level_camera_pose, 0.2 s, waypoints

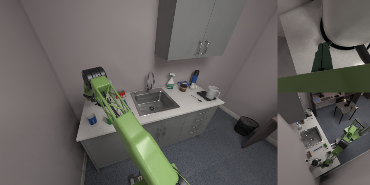R -532 774 962, -10 85 51, 98 -1 21, 0. Base. Camera 846, 0 55 83, 100 0 0
R367693490490585551598499521000 B500500500

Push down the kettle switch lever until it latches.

R367695490489586550598500521000
